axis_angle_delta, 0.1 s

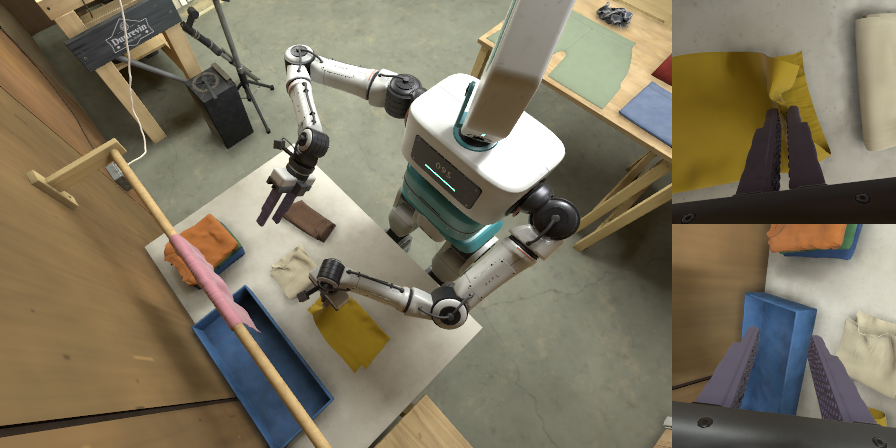R 522 -250 290, 71 2 -70, -70 -3 -71, 50. L 517 -19 47, 12 -2 -99, 3 -100 2, 8. Base. Camera 611 214 1152, -24 -35 -91, -78 62 -4

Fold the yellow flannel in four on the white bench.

right position: 0.0 0.0 0.0; rotation: 0.06 -0.88 0.47 0.2
left position: 0.0 -1.4 -1.4; rotation: 0.94 0.31 0.13 3.8; gripper: 0.5
base: 0.0 0.0 0.0
